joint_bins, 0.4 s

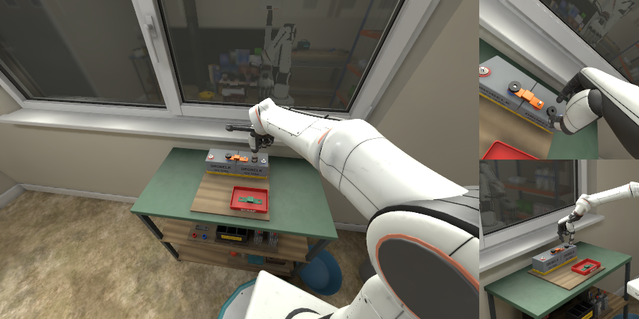R joints -38 6 103 -32 45 22, 553 357 157, -1 0 -100, 96 30 -1, 22, tips 21 36 177, 22 96 178, 9 62 106, -14 57 94, -30 56 85. Torso joints 353. Camera 16 192 644, 66 30 -69, 41 -91 0

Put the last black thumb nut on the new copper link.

128 129 134 127 120 135 22 128 135 126 128 122 126 128 128 126 128 128 126 128 128 126 128
